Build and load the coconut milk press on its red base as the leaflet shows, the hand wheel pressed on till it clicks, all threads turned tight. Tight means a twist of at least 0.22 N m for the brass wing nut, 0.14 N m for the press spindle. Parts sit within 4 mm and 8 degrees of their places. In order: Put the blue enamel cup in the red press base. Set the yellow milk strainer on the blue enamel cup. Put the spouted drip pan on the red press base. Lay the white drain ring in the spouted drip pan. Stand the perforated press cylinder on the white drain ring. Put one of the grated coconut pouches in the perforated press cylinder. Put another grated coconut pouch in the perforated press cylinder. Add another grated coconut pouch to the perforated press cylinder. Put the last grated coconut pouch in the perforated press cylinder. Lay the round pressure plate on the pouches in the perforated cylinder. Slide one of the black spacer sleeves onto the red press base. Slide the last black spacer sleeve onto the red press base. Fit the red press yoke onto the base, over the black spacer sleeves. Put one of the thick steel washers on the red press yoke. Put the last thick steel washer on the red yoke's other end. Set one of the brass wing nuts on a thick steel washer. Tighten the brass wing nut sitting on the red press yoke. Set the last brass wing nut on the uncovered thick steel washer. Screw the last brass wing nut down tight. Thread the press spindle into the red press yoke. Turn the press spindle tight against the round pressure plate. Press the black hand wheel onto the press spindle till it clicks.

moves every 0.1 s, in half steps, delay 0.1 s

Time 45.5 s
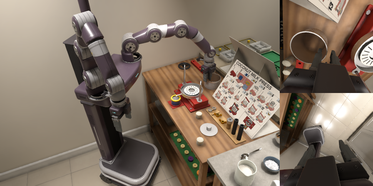C539 R460693431500600501455501411078e435584470 L596754579500600500412500452028e546646575

L497520500
hold
hold
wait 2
L500498500500500500472
hold
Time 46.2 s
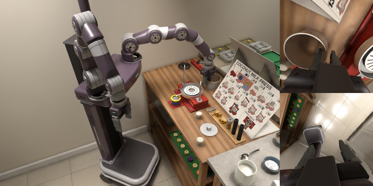C539 R460693431500600501455501411078e435584470 L596758579500600500412500452028e547651575

L497498500
hold
L497494500
L497474500500498500500
L500446500500496500500
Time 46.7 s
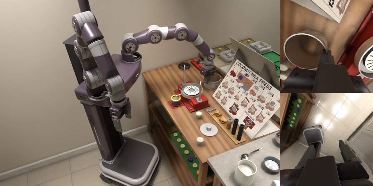C539 R460693431500600501455501411078e435584470 L596758579500600500412500452004e547651575

L499408499500492500500
L492382494500488500500
L472382474500480500500
L445400450501470501500
L420440426501464501500
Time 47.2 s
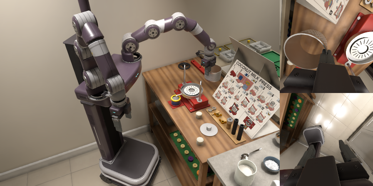C539 R460693431500600500455500411078e435584470 L595736577501600500417501444004e542631574

L407474412500462503500
L400500404499462501500
L400508404499462501500
L401512409499464501500
L408514416499466501500
